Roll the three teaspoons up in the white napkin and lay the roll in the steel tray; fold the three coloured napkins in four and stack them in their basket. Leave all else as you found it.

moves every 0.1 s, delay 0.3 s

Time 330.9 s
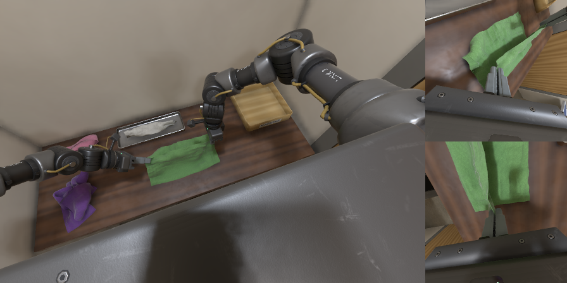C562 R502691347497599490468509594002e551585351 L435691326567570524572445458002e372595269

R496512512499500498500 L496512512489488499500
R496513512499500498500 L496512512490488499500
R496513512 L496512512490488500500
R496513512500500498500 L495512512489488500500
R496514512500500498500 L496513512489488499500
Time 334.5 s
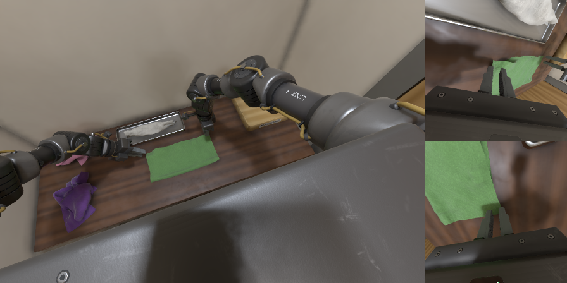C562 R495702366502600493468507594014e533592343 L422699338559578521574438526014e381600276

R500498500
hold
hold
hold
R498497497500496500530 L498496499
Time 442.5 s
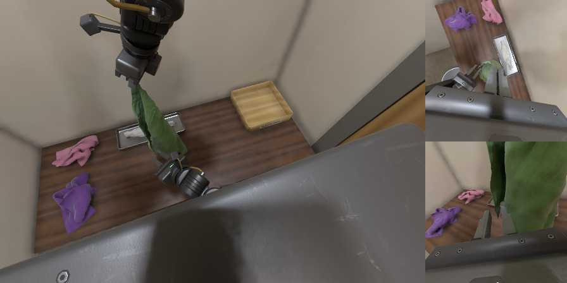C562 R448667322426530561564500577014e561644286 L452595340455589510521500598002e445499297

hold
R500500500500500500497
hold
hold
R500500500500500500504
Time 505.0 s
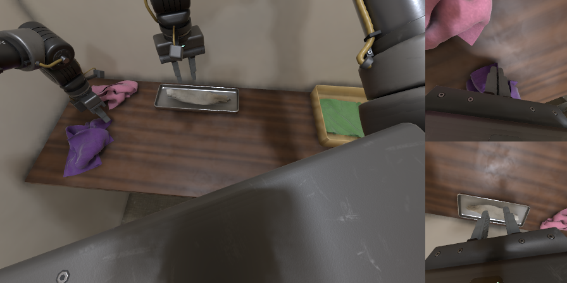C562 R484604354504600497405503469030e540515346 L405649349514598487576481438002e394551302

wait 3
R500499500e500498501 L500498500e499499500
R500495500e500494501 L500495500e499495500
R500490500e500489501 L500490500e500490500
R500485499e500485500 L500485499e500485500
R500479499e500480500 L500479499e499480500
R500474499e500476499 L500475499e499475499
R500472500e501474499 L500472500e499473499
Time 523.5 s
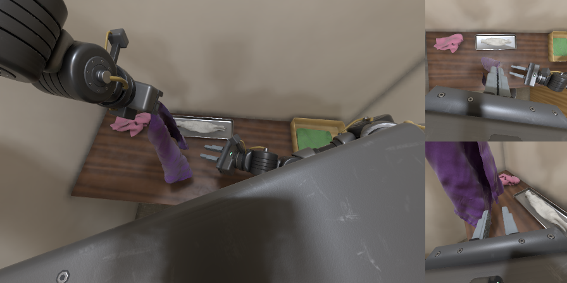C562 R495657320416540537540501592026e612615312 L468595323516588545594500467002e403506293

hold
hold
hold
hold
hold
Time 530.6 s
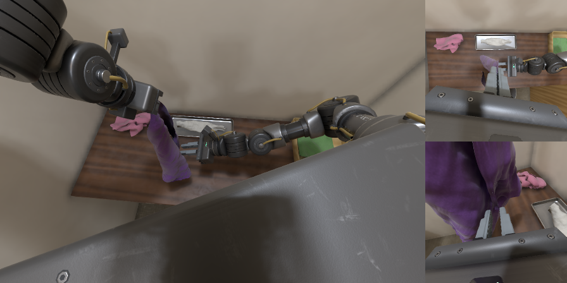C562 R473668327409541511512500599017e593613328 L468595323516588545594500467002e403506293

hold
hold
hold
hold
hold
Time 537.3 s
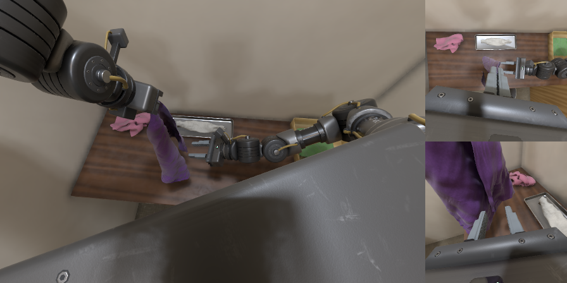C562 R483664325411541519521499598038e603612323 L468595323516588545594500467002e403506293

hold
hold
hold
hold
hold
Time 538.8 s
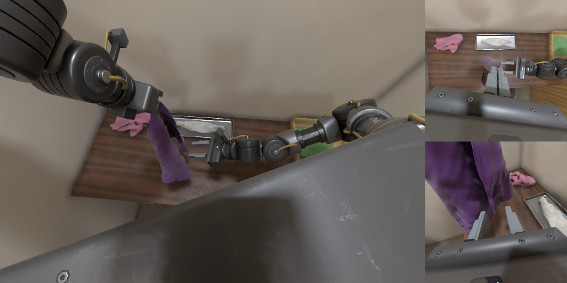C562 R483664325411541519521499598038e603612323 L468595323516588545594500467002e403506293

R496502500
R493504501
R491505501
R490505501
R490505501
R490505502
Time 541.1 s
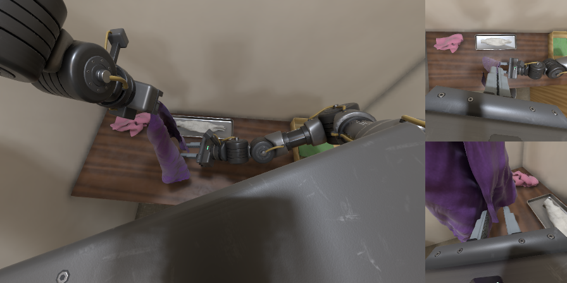C562 R475668327411541520522499598031e595617324 L468595323516588545594500467002e403506293

R500500500
R500500500500500500493
hold
R500500500500500500496
hold
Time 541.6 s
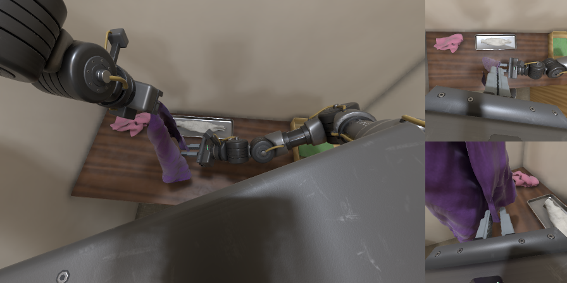C562 R475668326411541519521499598011e595617324 L468595323516588545594500467002e403506293

hold
hold
R500500500500500500497
hold
R500500500500500500497
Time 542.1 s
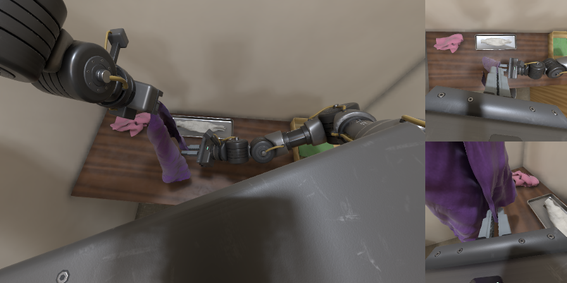C562 R475668326411541520521499598010e595617324 L468595323516588545594500467002e403506293

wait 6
R500499499500500500495
hold
R500500500
hold
hold
hold
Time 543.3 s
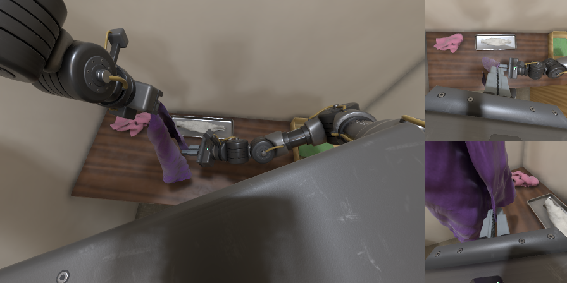C562 R475668326411541520521499598007e595617324 L468595323516588545594500467002e403506293

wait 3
B500500498
B500500488
B500500472
B500500455
R503500500 L503500501 B500500443
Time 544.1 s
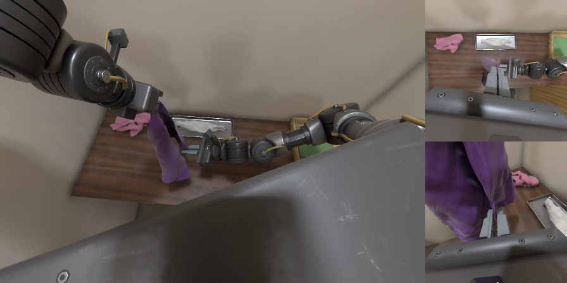C562 R475668327411541520521499598006e595617323 L468595323516588545594500467002e403506294

L504500501 B500500433
R502500500 B500500427
B500500427
B500500431
B500500439
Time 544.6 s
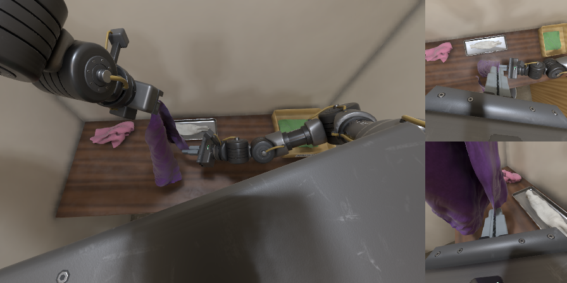C563 R475668326411541520521500598002e598617321 L468595323516588545594500467002e405506296

B500500449
B500500465
B500500481
R498499500 L498500499
R497499499 L497500499
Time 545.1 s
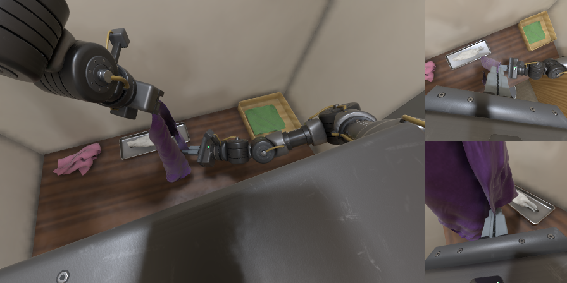C562 R475668326411541519521500598002e596617323 L468595323516588545594500467002e403506294

hold
hold
hold
hold
hold
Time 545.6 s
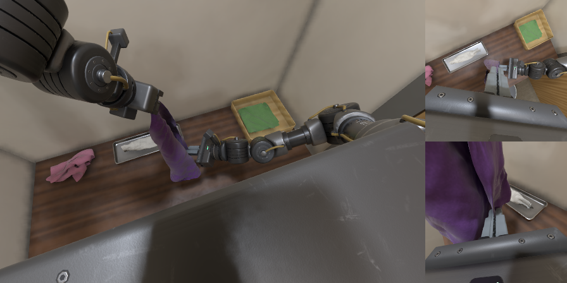C562 R475668327411541520521499598002e595617324 L468595323516588545595500467002e403506293

hold
hold
hold
hold
hold
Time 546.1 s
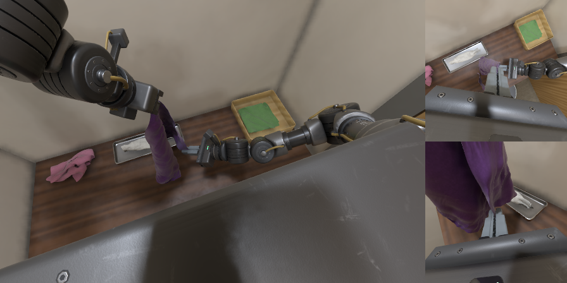C562 R475668326411541519521499598002e595617324 L468595323516588545594500467002e403506293

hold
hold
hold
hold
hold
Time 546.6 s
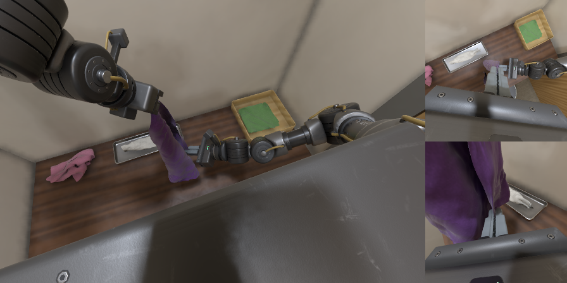C562 R475668326411541520521500598002e595617324 L468595323516588545594500467002e403506293

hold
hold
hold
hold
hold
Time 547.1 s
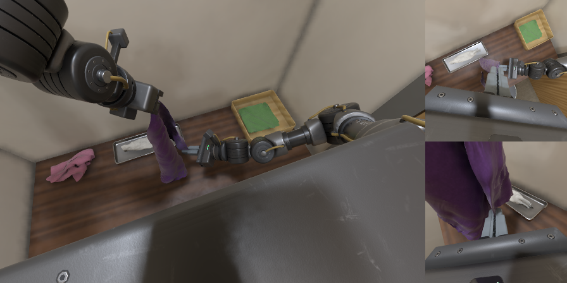C562 R475668326411541520521499598002e595617324 L468595323516588545594500467002e403506293

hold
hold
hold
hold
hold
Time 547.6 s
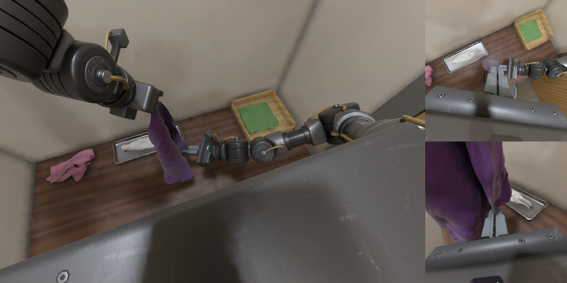C562 R475668326411541520521499598002e595617324 L468595323516588545594500467002e403506293

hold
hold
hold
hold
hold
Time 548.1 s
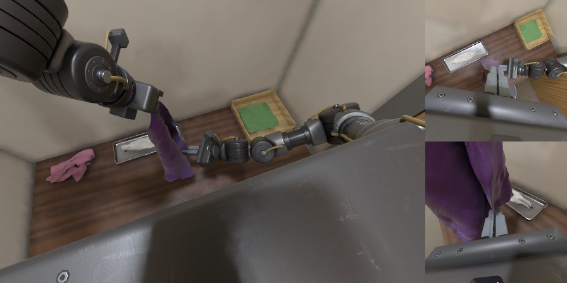C562 R475668326411541520521499598002e595617324 L468595323516588545594500467002e403506293

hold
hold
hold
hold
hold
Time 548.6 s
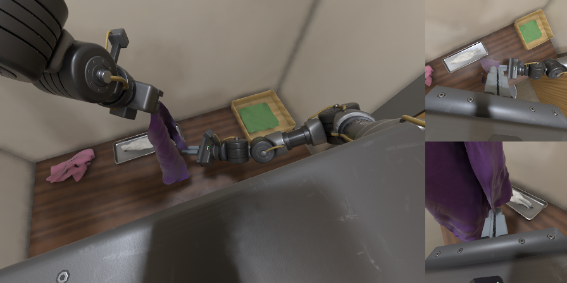C562 R475668326411541520521499598002e595617324 L468595323516588545594500467002e403506293

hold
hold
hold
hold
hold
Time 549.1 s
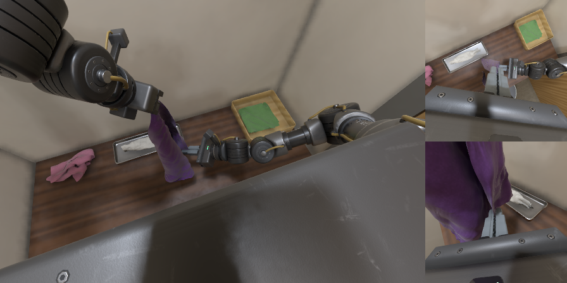C562 R475668326411541520521499598002e595617324 L468595323516588545594500467002e403506293

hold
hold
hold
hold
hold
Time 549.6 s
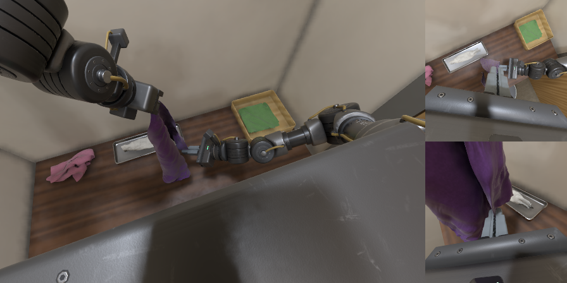C562 R475668326411541520521499598002e595617324 L468595323516588545594500467002e403506293

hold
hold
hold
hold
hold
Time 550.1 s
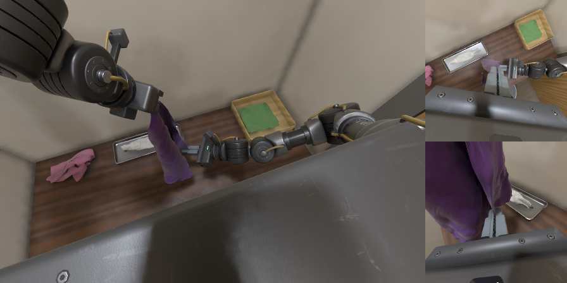C562 R475668326411541520521499598002e595617324 L468595323516588545594500467002e403506293

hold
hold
R501498501500499498497 L496500499500501499500
R503496502499498495500 L492500498500503498500
R505494504499496493500 L486501496500505498500
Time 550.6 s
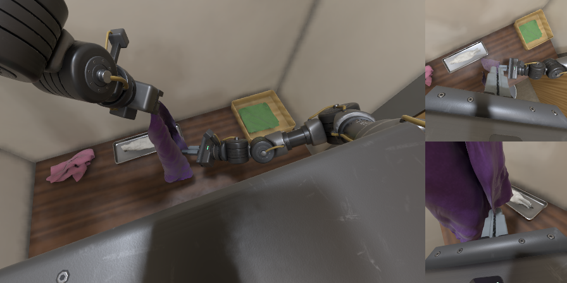C562 R475668326411541520521499598002e595617324 L468595323516588545594500467002e403506293

R507493504498495491504 L482502495499506497500
R509492504498494489500 L482502494499507496500
R510491503498494489500 L484502494499507496500
R511491503498494489500 L485503494500507497500
R512491503498494489500 L487503494500507497500
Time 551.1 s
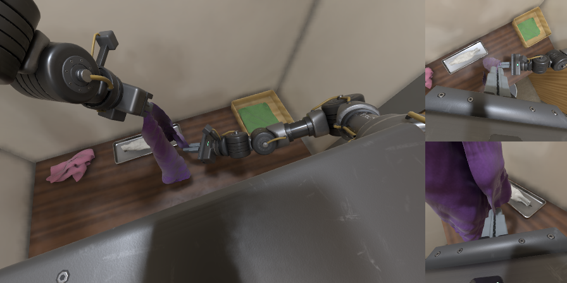C562 R478665328416552513514500599002e596608331 L462595321523587542591495460002e389512288

R512490503498494489500 L488503494499508496500
R512490502498494489500 L489503494499507496500
R512489502498494489500 L489504494499507496500
R513489501498494489500 L491504494500507496500
R515489500498494489500 L492504493500507496500
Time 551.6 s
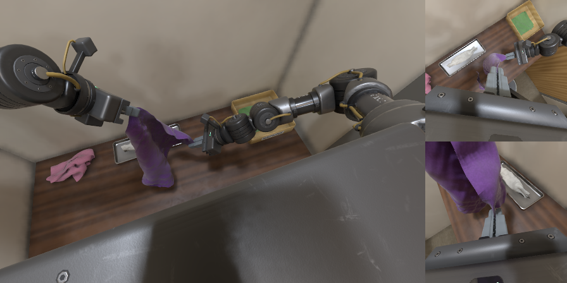C562 R483661329425566503505501600002e595595340 L455597319533586538586490449002e373521279

R516489500498494489500 L494504492500507496500
R516488499498494489500 L495505491499507497500
R515488499497494489500e489472513 L495506492499507497500
R514488498498494489500e488471513 L495506492499507496500
R514488498498494489500 L495506492499507496500
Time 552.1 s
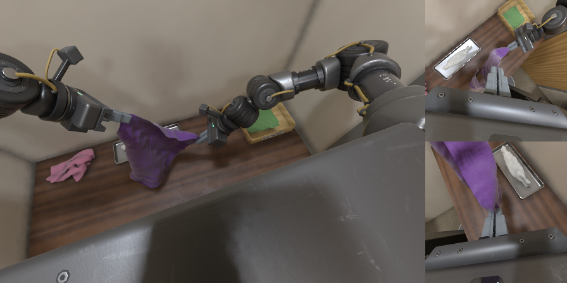C562 R491655330439579494495504600002e592581348 L451599315543584533578484439002e364529271

R513487497498494489500 L495507491499507496500
R513486496498494489500 L496507490500507496500
R513486495498494489500 L497508490500507496500
R513486495498494489500 L497509489500507497500
R512486495498495489500 L497510490499507497500e493509490
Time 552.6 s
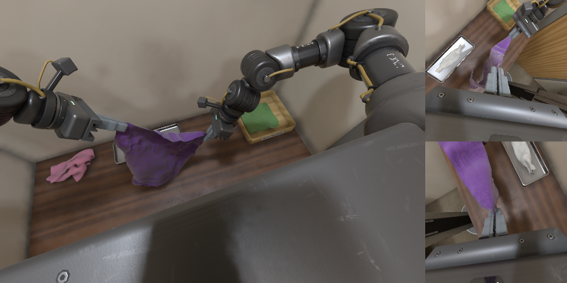C562 R498649329456589486487509599002e586568353 L448602311552581526569478431002e358537264

R512485495498495489500 L498510489499507496500
R512485493498494490500 L498510489499507496500
R511486493498494490500 L499511489499507496500
R510486492498494489500 L499512489499507497500
R509486492497494489500 L500512489500507497500
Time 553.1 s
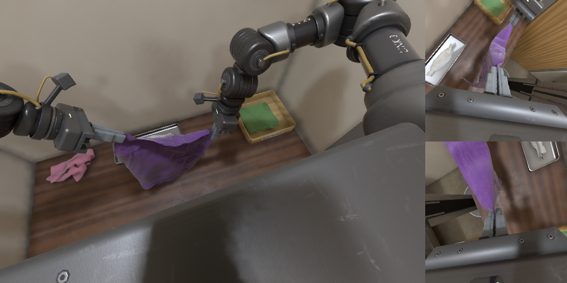C562 R505641326475595480480516597002e578557356 L447607306560578519558474423002e354543258

R509486492497494489500 L501512489500507496500
R509486492498494489500 L501512489499507496500
R510486491498494489500e475475499 L500513488499507497500
R510486490498495489500e475471498 L501513488499507497500
R509487490498495490500e475474496 L502514488500506496500
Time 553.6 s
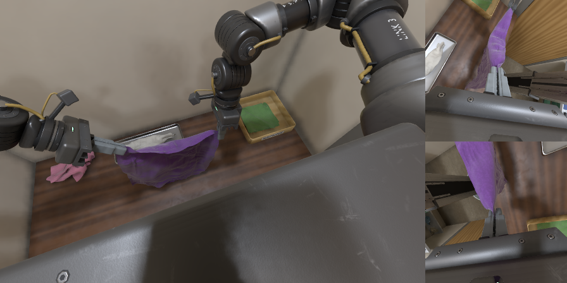C562 R510634323496596474473524593002e567548357 L447613300567574510546470417002e352549255

R508487490498494490500e477477497 L502514488500506496500
R507489492498495491500e479480496 L501512490499506497500
R505491494499496493500e482484496 L501509492499504498500
Re491491498 L501504496500502499500
L501501499
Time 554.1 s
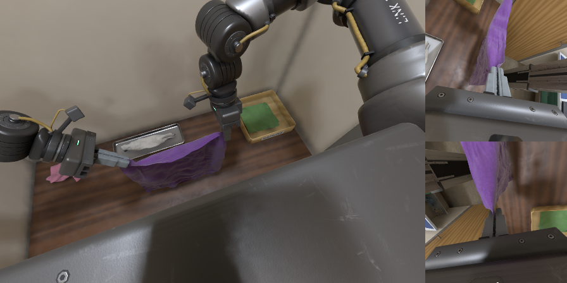C562 R514627318516595472469532590002e555535355 L448620294572570501534467412002e352555254

R501500499499500500500
L501500500
hold
hold
hold
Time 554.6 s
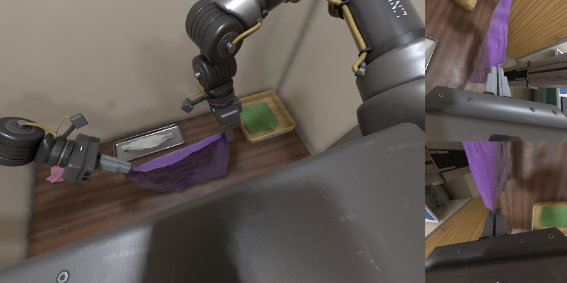C562 R515626316521593471469534589002e553533355 L448622293573569499531466411002e352556254

hold
hold
hold
hold
hold
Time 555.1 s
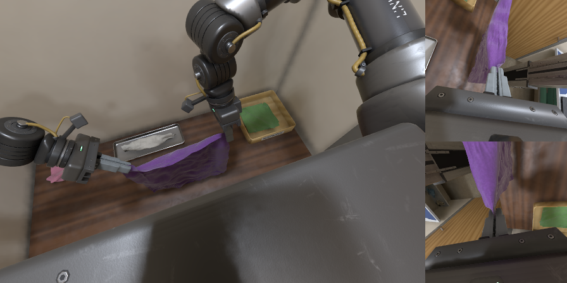C562 R515626316521593471469534589002e553533355 L448622293573569499531466411002e352556254

hold
hold
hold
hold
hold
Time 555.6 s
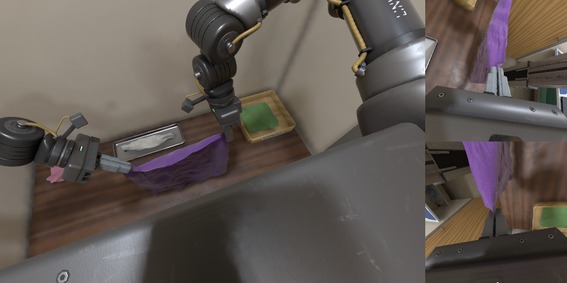C562 R515626316521593471469534589002e553533355 L448622293573569499531466411002e352556254

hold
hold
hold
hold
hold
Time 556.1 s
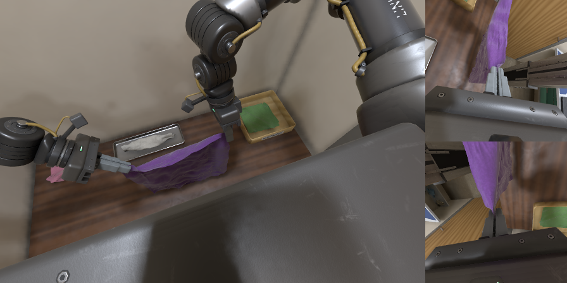C562 R515626316521593471469534589002e553533355 L448622293573569499531466411002e352556254

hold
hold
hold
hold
R503500500500500501500 L503500500501500499500
